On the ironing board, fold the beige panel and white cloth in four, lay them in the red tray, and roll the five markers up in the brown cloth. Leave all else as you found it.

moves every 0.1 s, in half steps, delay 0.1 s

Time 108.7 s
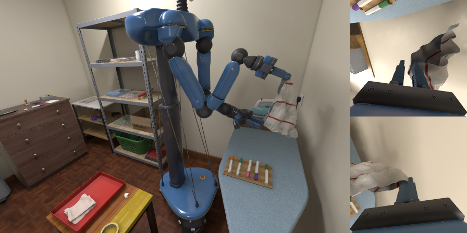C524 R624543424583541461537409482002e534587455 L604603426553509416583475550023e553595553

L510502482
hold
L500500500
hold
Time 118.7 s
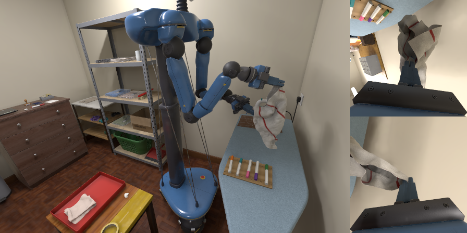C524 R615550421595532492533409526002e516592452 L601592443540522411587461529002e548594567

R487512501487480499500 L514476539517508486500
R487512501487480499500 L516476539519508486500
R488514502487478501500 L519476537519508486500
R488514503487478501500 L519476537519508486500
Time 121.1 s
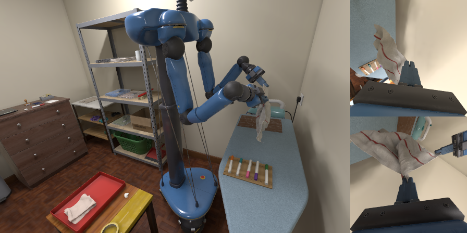C524 R602568426582537543490435575002e511593449 L631568477537558427556424468002e565594548

hold
hold
hold
hold
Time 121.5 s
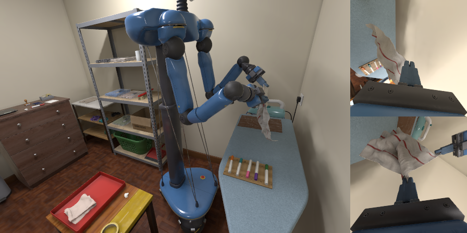C524 R602568426582538543490435575002e511593449 L631568477537558427557424468002e565594548

hold
hold
hold
hold
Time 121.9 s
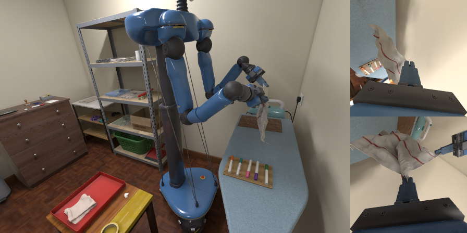C524 R602568426582538543490435575002e511593449 L631568477537558427557424468002e565594548

hold
hold
hold
hold
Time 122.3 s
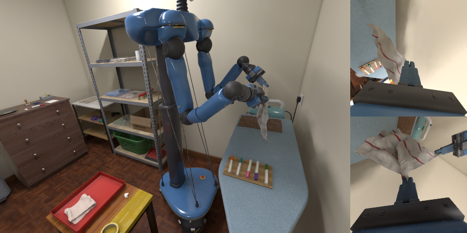C524 R602568426582538543490435575002e511593449 L631568477537558427557424468002e565594548

hold
hold
hold
hold
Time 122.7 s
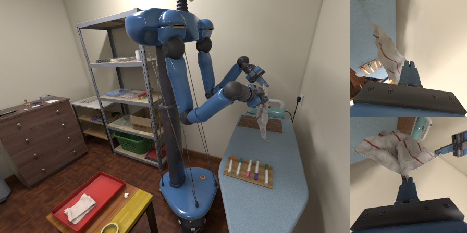C524 R602568426582538543490435575002e511593449 L631568477537558427557424468002e565594548

hold
hold
hold
hold
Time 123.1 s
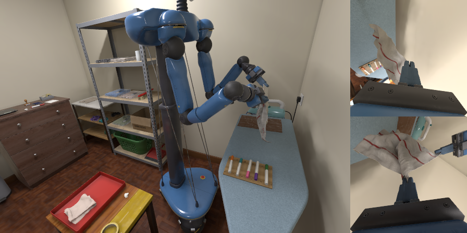C524 R602568426582538543490435575002e511593449 L631568477537558427557424468002e565594548

hold
hold
hold
hold
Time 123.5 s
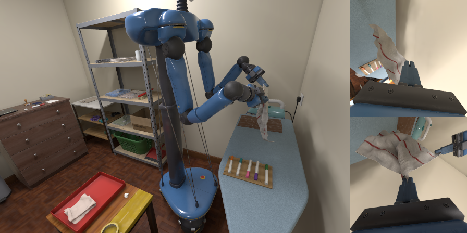C524 R602568426582538543490435575002e511593449 L631568477537558427557424468002e565594548

hold
hold
hold
hold
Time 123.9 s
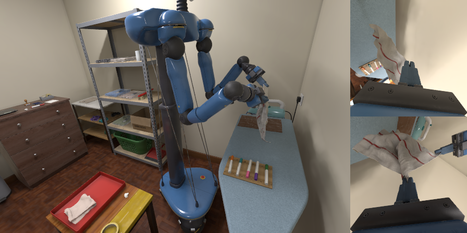C524 R602568426582538543490435575002e511593449 L631568477537558427557424468002e565594548

hold
hold
hold
hold
